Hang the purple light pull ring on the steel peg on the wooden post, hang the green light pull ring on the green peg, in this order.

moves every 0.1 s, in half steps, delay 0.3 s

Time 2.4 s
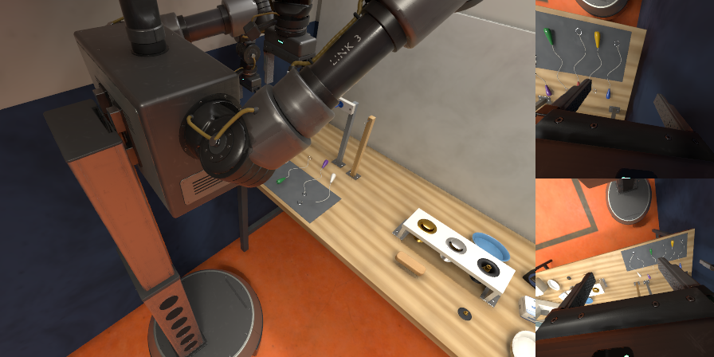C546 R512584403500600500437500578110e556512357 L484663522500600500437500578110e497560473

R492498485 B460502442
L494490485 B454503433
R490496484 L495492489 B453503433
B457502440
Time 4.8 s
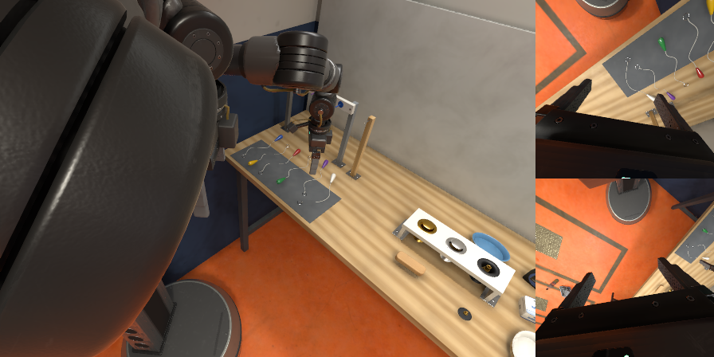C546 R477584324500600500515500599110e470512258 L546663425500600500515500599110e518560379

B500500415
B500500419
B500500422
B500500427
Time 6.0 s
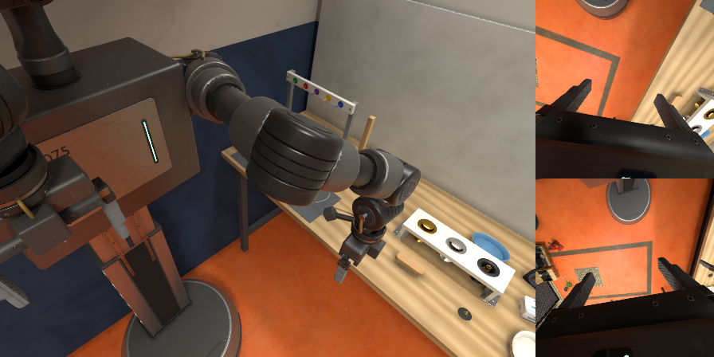C546 R441584293501600500569500572110e400512242 L555663336500600500569500572110e507560316

hold
hold
hold
hold
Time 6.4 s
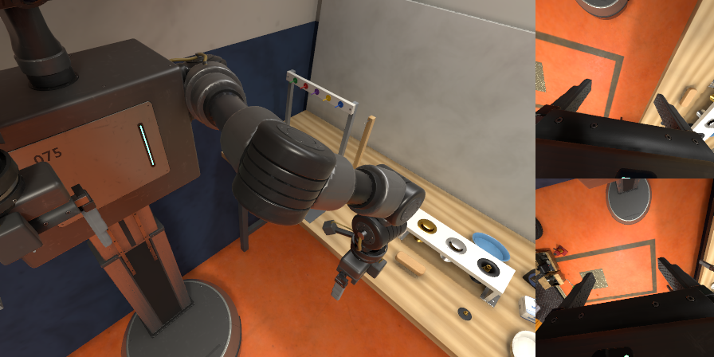C546 R437584292501600500572500569110e396512243 L554663329500600500572500569110e506560312

hold
L499500502500498500460
L499504513500494500460
L497512530500486500460
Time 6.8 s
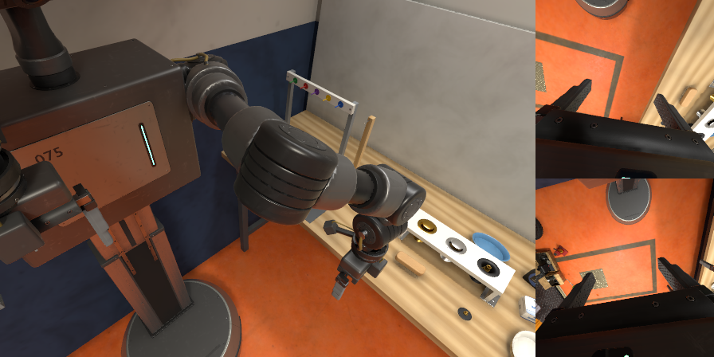C546 R438584292500600500572500569110e396512243 L554663329500600500572500569110e506560312

L496524559500470500460
L493536586500456500460
L491548613500442500460
L489554629500434500470e575538535
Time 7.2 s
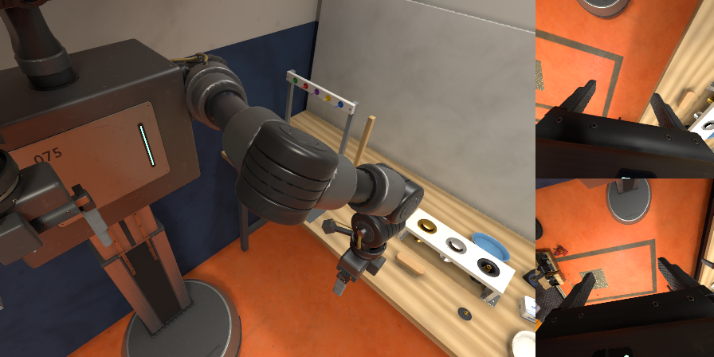C546 R438584292500600500572500569110e396512243 L554665333500600500568500573081e508561313

L489558637500430500500e588546548
L487558637500430500500e595550561
L489558637500430500500e596558571
L487556637500430500500e599560583
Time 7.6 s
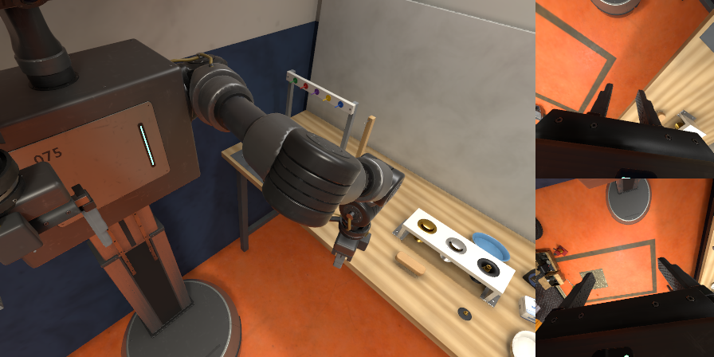C546 R438584292500600500572500569110e396512243 L552674354500600500535500594033e521569320

L487556637500430500500
L488556635500432500500
L489558637500430502500
L488556635500430500500
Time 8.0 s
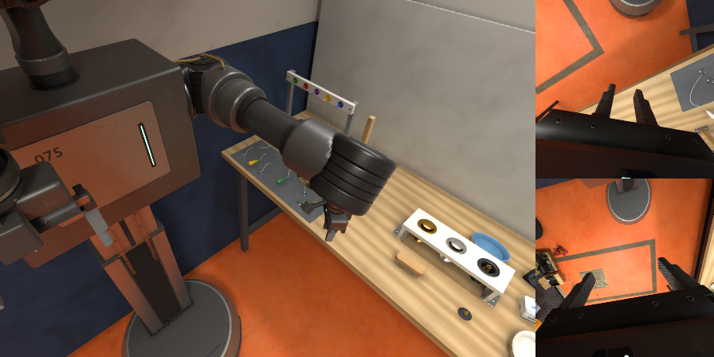C546 R438584292500600500572500569110e396512243 L550684377500600500495500600033e535577331

L487556637502430500500e560564633
L487556637502430500500
L488556635500430500500
L488556635500430500500e519570635
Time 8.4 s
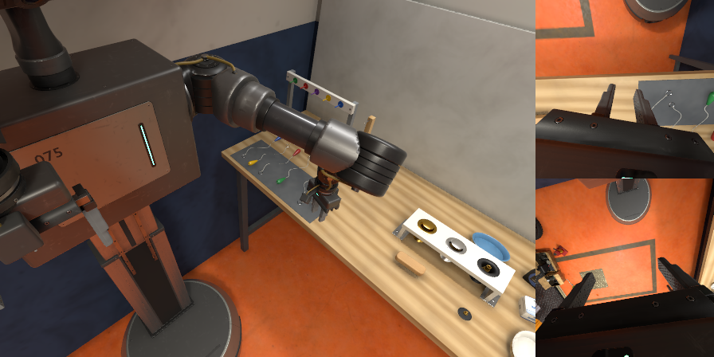C546 R438584292500600500572500569110e396512243 L547696406500600500446500584033e553594359

L490550624500436500500e501574613
L490544608500446500500e487578588
L492530576500460500500e485558564
L494520549500474498500e490534544
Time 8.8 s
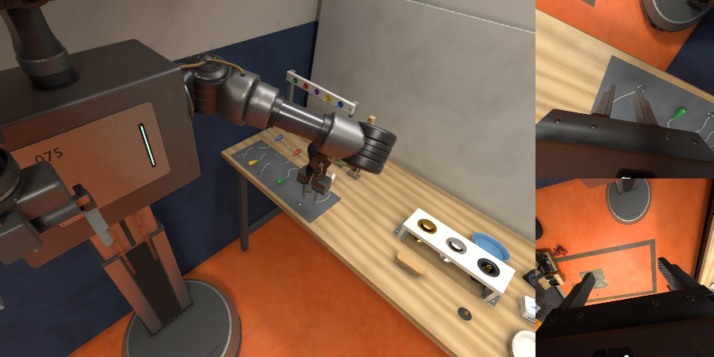C546 R438584292500600500572500569110e396512243 L544707432500600500414500551033e557607384

L497508521501488498500e498510523
hold
L500500500500500500500
hold
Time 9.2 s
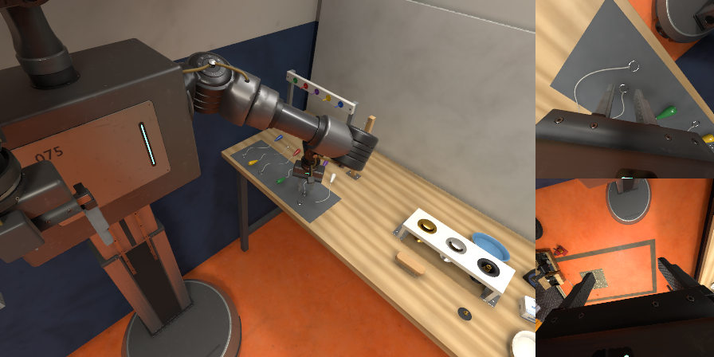C546 R438584292500600500572500569110e396512243 L543713446500600499404500528033e555615394

hold
hold
L500502500500500500496
L500506500e494514493
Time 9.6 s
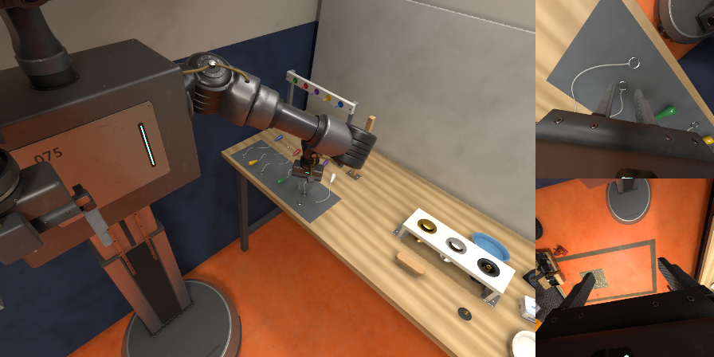C546 R438584292500600500572500569110e396512243 L543713447500600500404500527033e556614395

L502510501e489524490
L502512501e487526489
L502512501e490520494
L502512501
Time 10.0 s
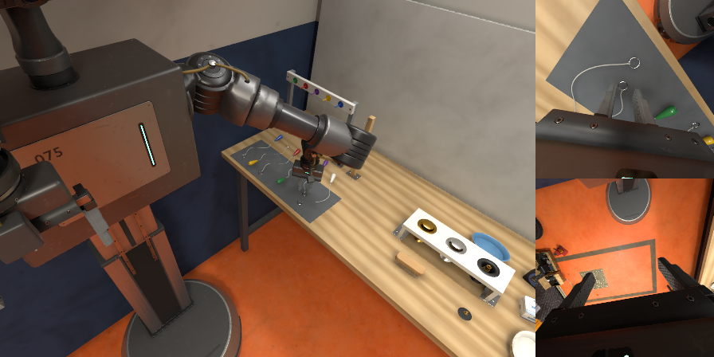C546 R438584292500600500572500569110e396512243 L543714447500600500404500527029e555617394

L502510501
L502510500
L500512500
L500512500e490516494
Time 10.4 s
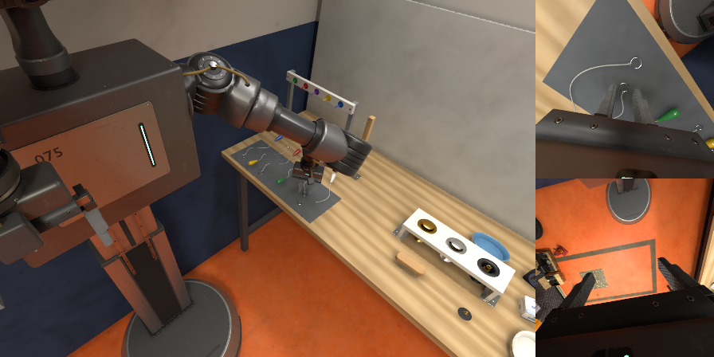C546 R438584292500600500572500569110e396512243 L543716447500600500404500527029e553620394

L500510500e487522491
L500508500e487522489
L500508500e490518494
L500506500
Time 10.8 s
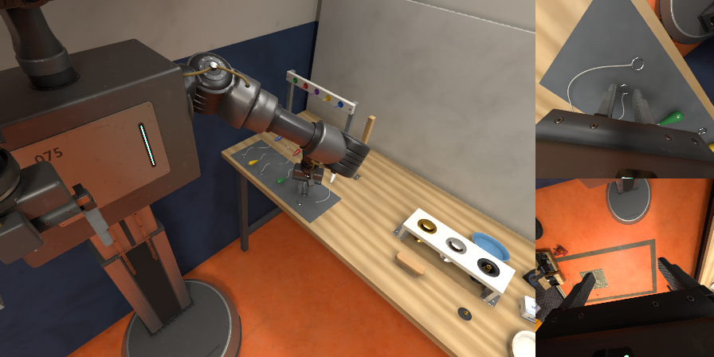C546 R438584292500600500572500569110e396512243 L544718447500600500404500527029e552622393

L498506500
L498506500
L500506500
L500506500
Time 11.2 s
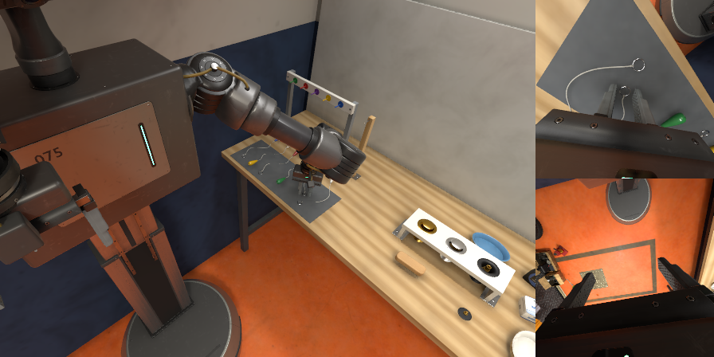C546 R438584292500600500572500569110e396512243 L544720447500600500404500527029e550625392

L500506500
L500500500
hold
hold
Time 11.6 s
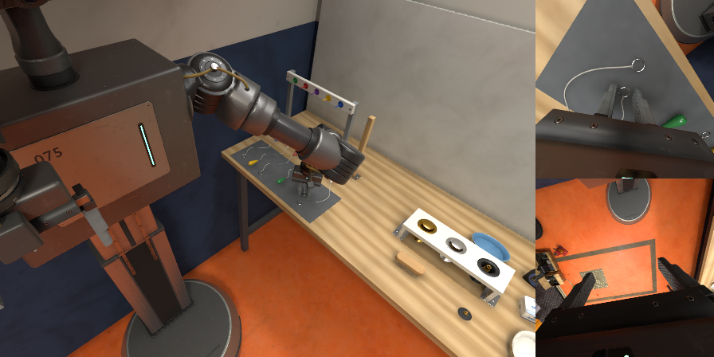C546 R438584292501600500572500569110e396512243 L543720447500600500404500527029e550625392

hold
hold
hold
L502500500500500500495
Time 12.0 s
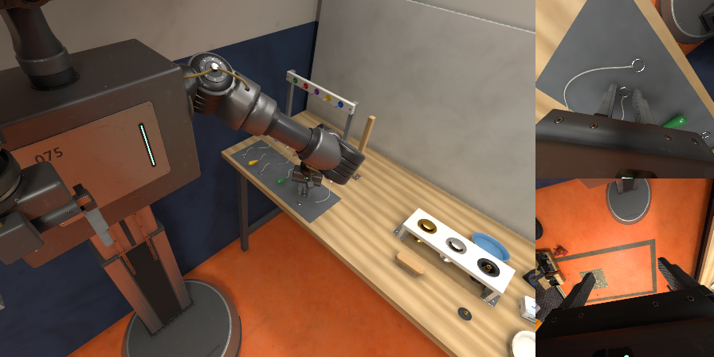C546 R438584292500600500572500569110e396512243 L543720447500600500404500527029e550625392

hold
hold
hold
hold
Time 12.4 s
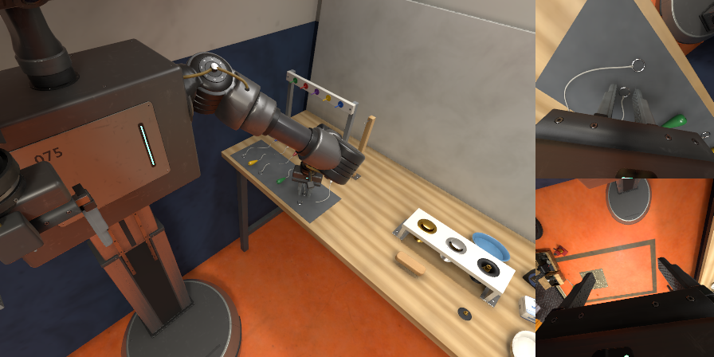C546 R438584292500600500572500569110e396512243 L544720447500600500404500527026e550625392

hold
L498500500500500500496
hold
hold
L500500500
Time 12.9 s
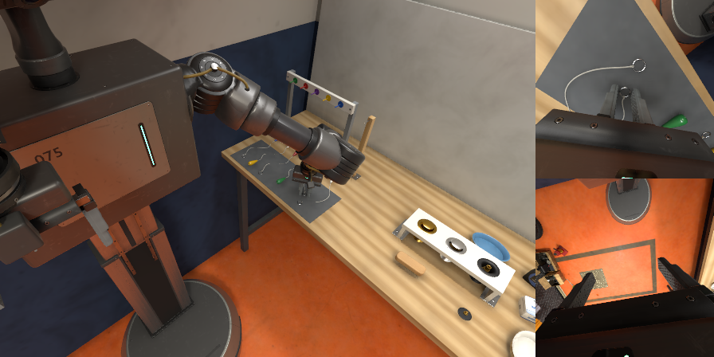C546 R438584292500600500572500569110e396512243 L544720447500600500404500527020e550625392

hold
hold
L500500500500500500496
hold
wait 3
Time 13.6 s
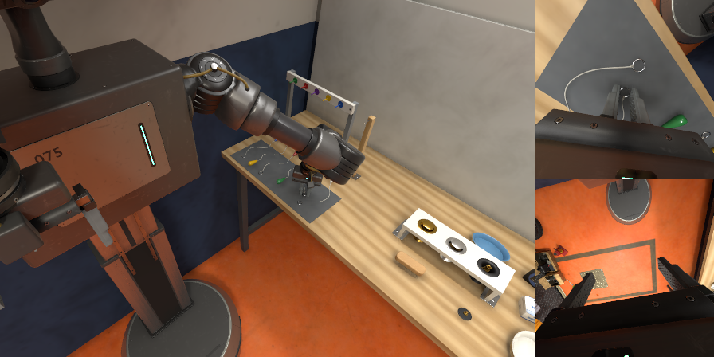C546 R438584292500600500572500569110e396512243 L544720447500600500404500527019e550625392

hold
L500496500
L500492500502502500500
L500490500502500500500
L500492500502496500500
L501494504506484492500
L504492509511468485500e494506475
L508484517515448476500e485518456
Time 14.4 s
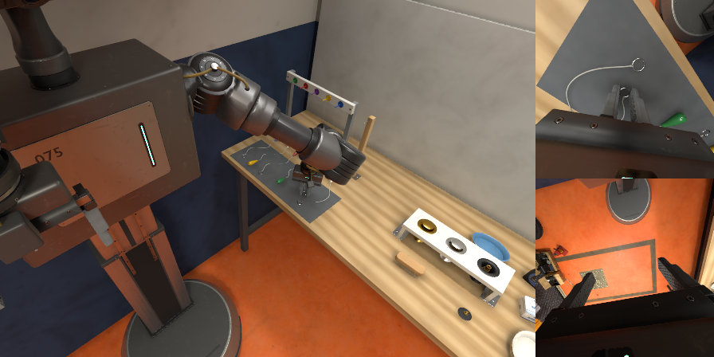C546 R438584292500600500572500569110e396512243 L544719447500600500404500528019e550625391

L515474525518434467500e479520448
L521462536518424456500e483510447
L528452545517420451500e485504448
L531442552511420446500e484506450
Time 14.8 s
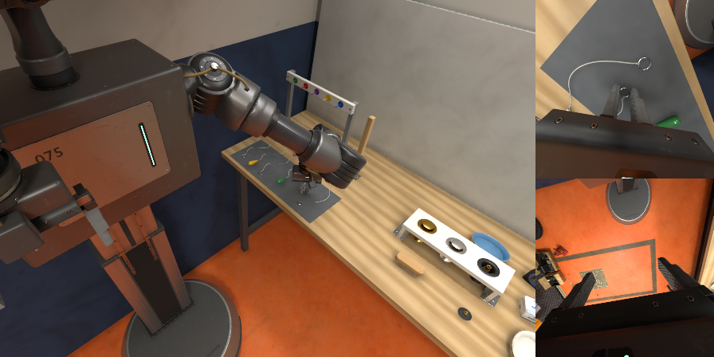C546 R438584292500600500572500569110e396512243 L545717449510599509401510503019e548627385

L534438553508422442500e491496455
L534436555505426439500e509472471
L532438554503428437500
L531442550501436438500
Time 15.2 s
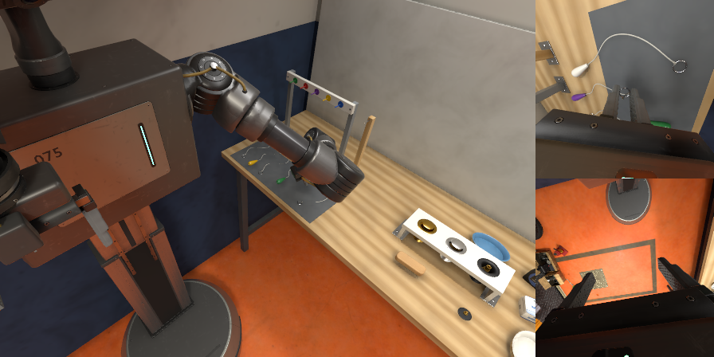C546 R438584292500600500572500569110e396512243 L550707458531590529420541457019e546627376

L528446547499444438500e522466515
L528448545498450441500e494510501
L527448543495454439500e465552484
L527448541495458437500e451572477
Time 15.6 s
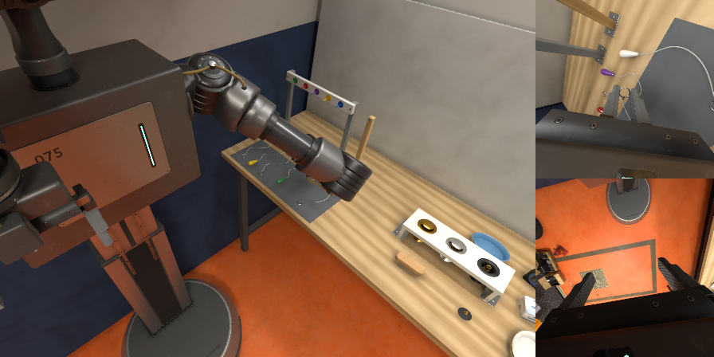C546 R438584292500600500572500569110e396512243 L555697467545577546461563433019e550620375

L527444541493458430500e447574484
L527438541491458422500e443574487
L521434534489462414500e430580482
L517434527488466410500e419582479
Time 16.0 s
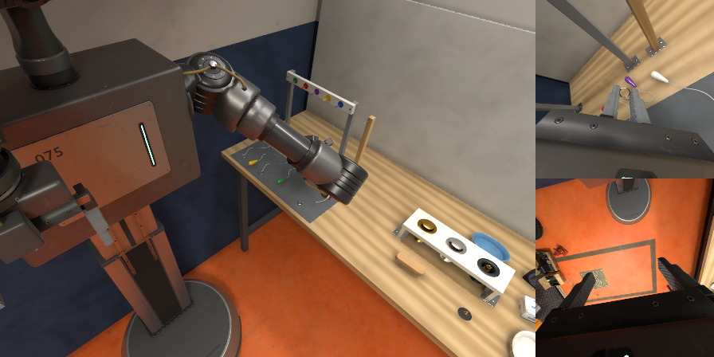C546 R438584292500600500572500569110e396512243 L560686476556556561516565426019e544629373

L510436516488472412500e416576478
L504440507489478416500e420564479
L500444502491484430500e436548483
L500446500495490448500e453530487
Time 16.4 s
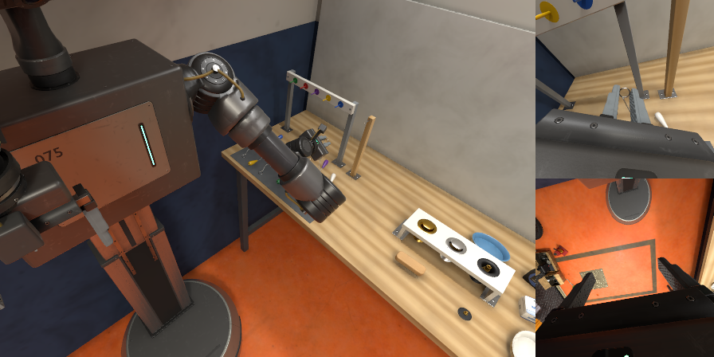C546 R438584292500600500572500569110e396512243 L564676482562532572558542431019e534640370

L500448500499496469500e470518489
L502448500501498485500e485506491
L507448494500502494500e501494489
L514446488500504498500e514484488
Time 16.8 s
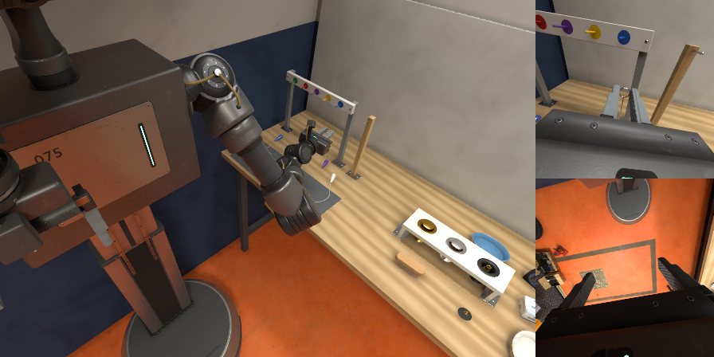C546 R438584292500600500572500569110e396512243 L565664483562506578578503438019e521650366

L522450480500506500500
L530448472500508500500
L537454466502510500500
L542460463502512500500
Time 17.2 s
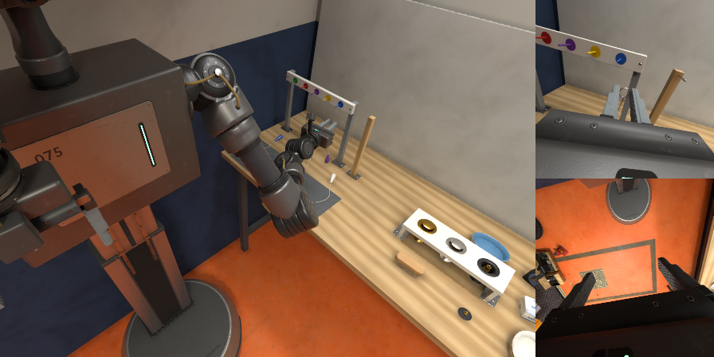C546 R438584292500600500572500569110e396512243 L566654481564504577577500436019e522648364

L544474460500512500500
L546484460500512500500
L544498460500512500500e506486484
L540506463500512500500
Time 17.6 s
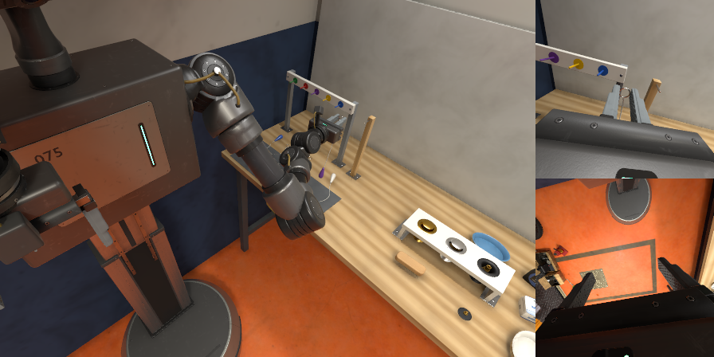C546 R438584292500600500572500569110e396512243 L573646475569503573573500431019e525644360

L535512469500510500500
L529512474500510500500
L518510483
L510506489500504500500
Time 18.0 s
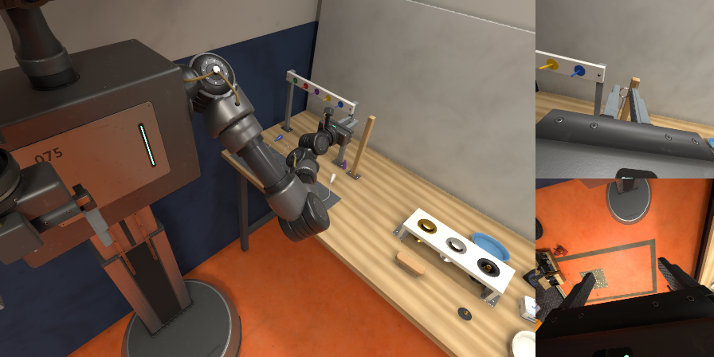C546 R438584292500600500572500569110e396512243 L582645468574504567567500426019e525642357

hold
hold
hold
hold
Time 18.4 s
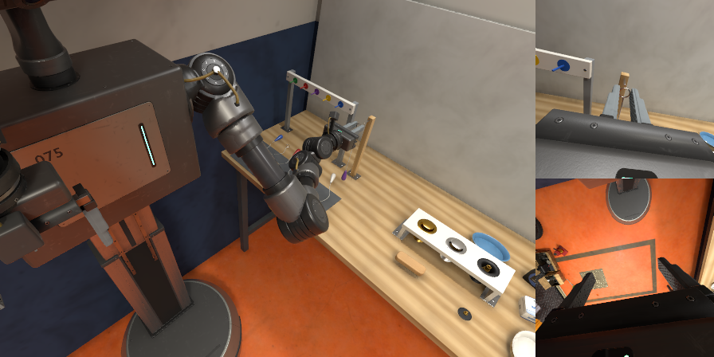C546 R438584292500600500572500569110e396512243 L585647464576504565565500424019e525642357

hold
hold
hold
hold
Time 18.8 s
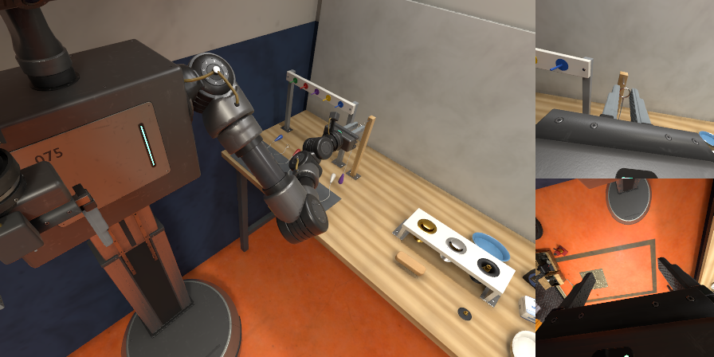C546 R438584292500600500572500569110e396512243 L585647464576504564564500424019e525642357

hold
hold
hold
hold
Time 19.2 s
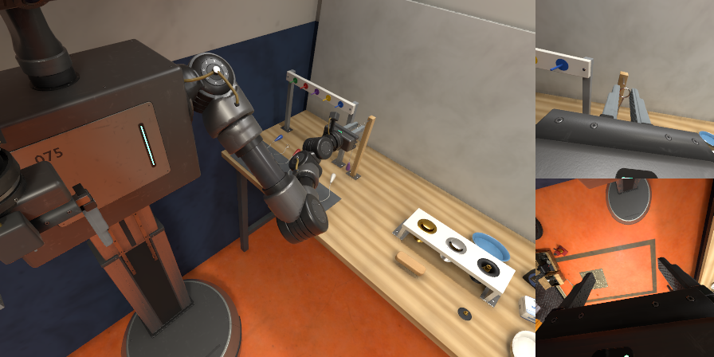C546 R438584292500600500572500569110e396512243 L585647464576504564564500424019e525642357

hold
hold
hold
hold
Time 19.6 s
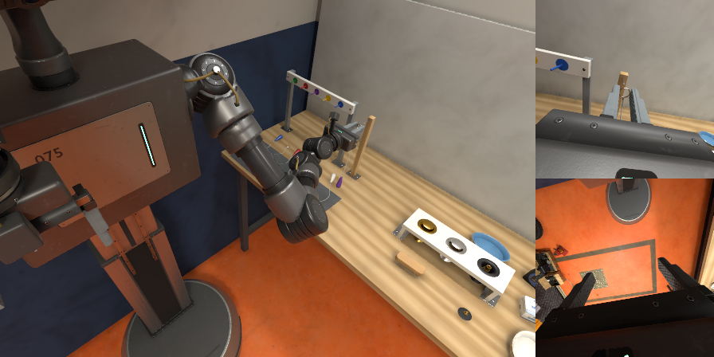C546 R438584292500600500572500569110e396512243 L585647464576504564564500424019e525642357

hold
hold
hold
hold
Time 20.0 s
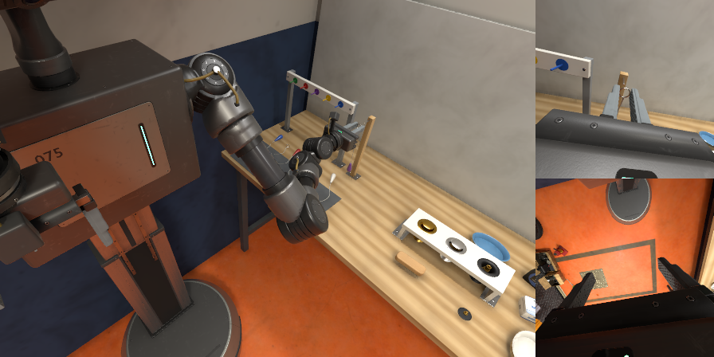C546 R438584292500600500572500569110e396512243 L585647464576504564564500424019e525642357

hold
hold
hold
hold
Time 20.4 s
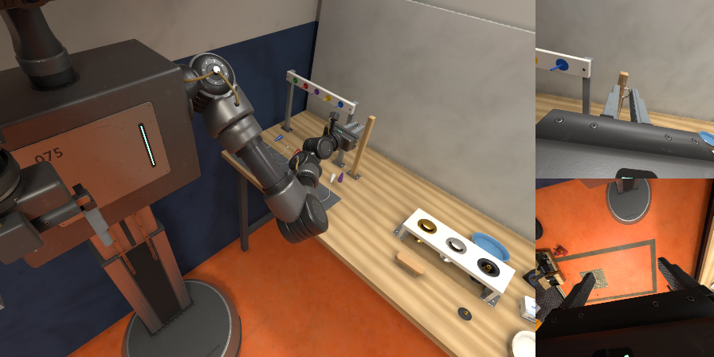C546 R438584292500600500572500569110e396512243 L585647464576504564564500424019e525642357

hold
hold
hold
hold
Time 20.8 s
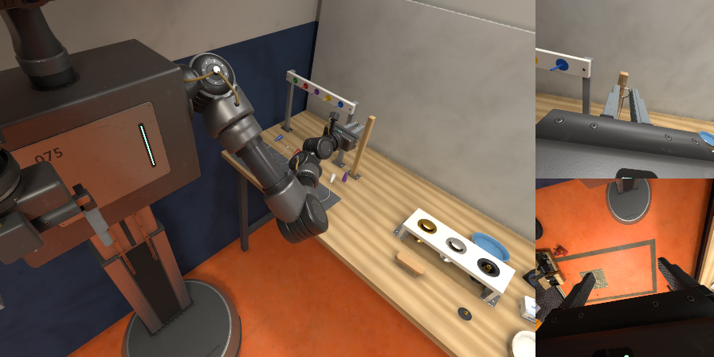C546 R438584292500600500572500569110e396512243 L585647464576504564564500424019e525642357

hold
hold
hold
hold
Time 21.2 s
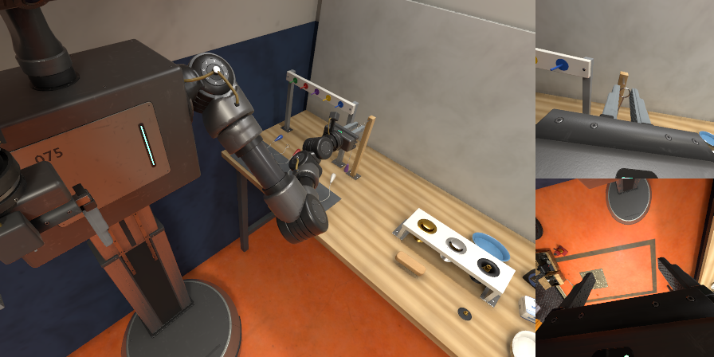C546 R438584292500600500572500569110e396512243 L585647464576504564564500424019e525642357

hold
hold
hold
hold
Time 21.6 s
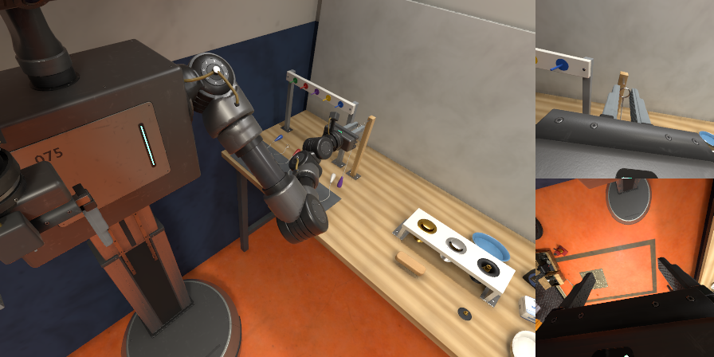C546 R438584292500600500572500569110e396512243 L585647464576504564564500424019e525642357

L503500503
L508500506
L514500513
L518500516
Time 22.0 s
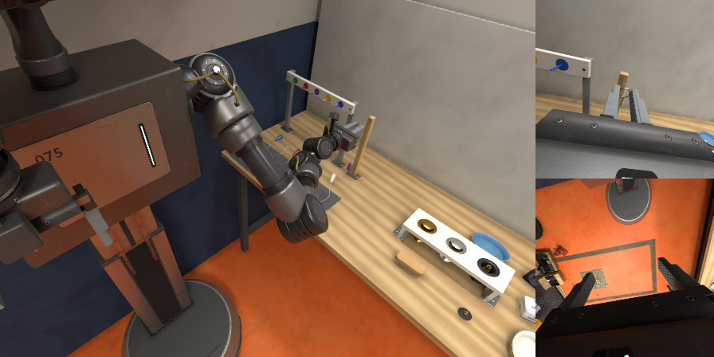C546 R438584292500600500572500569110e396512243 L585647464576504564564500424019e525642357

L521498519
L524498521
L521498519
L521500519
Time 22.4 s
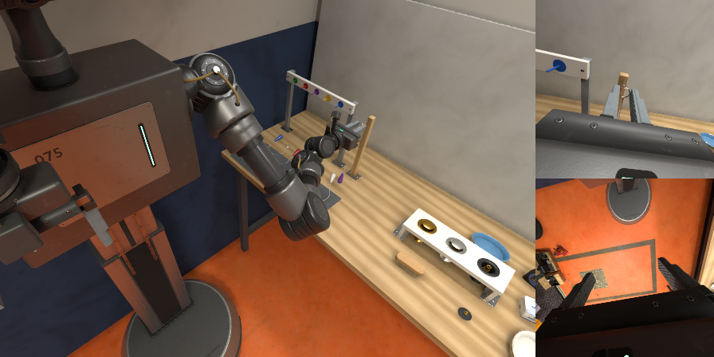C546 R438584292500600500572500569110e396512243 L588647467576504564564500424019e527642360

L518500516
L518502514
L511500512
L508500506
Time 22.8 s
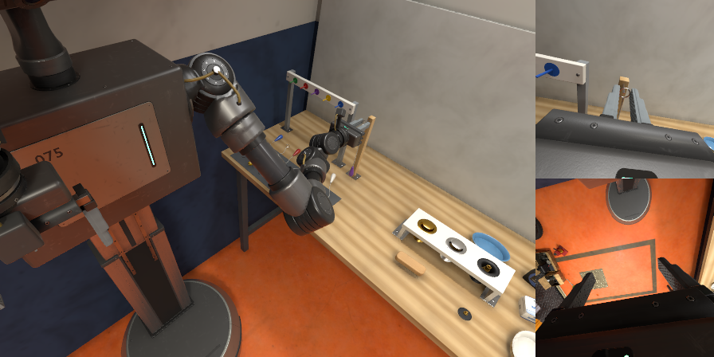C546 R438584292500600500572500569110e396512243 L592647471576504564564500423019e530641364

Le507492502
hold
L500500500
hold
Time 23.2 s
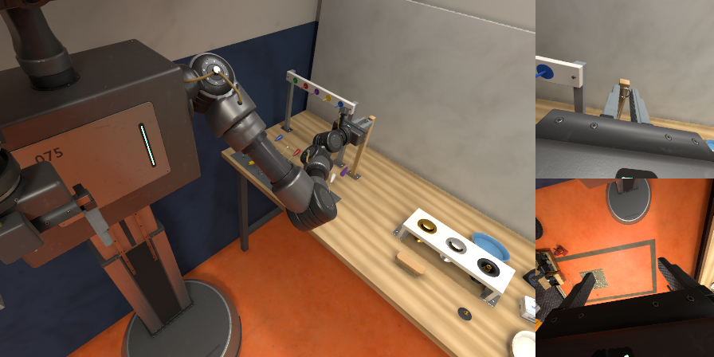C546 R438584292500600500572500569110e396512243 L595647473576504564564500424019e531641365

hold
hold
hold
hold
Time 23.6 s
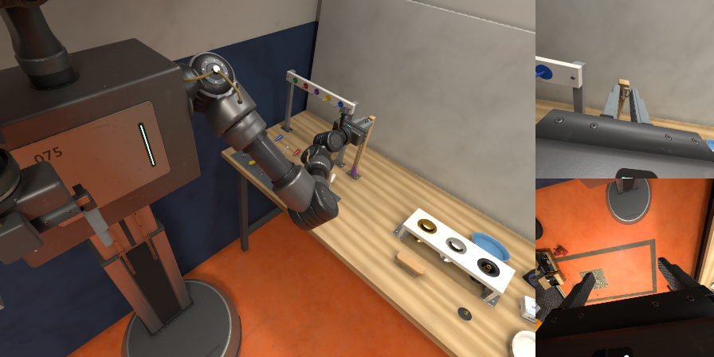C546 R438584292500600500572500569110e396512243 L595647473576504564564500424019e532640365

hold
hold
hold
hold
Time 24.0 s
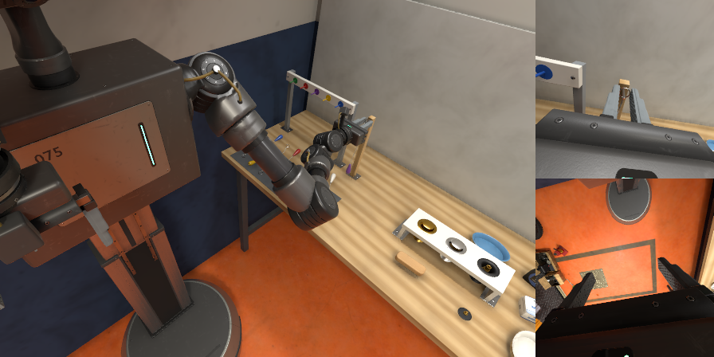C546 R438584292500600500572500569110e396512243 L595647473576504564564500424019e531640365

hold
hold
hold
hold
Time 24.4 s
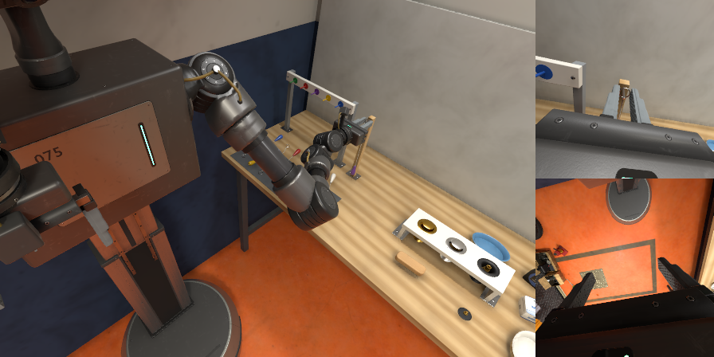C546 R438584292500600500572500569110e396512243 L595647473576504564564500424019e532640365

hold
hold
hold
hold
